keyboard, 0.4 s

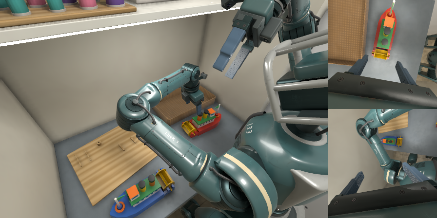R 140 167 311, -42 84 -34, 53 54 66, 110. L 151 510 570, 21 97 12, 48 0 -88, 78. Base. Camera 710, 1 68 73, 100 -2 0

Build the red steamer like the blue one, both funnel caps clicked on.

L> r1
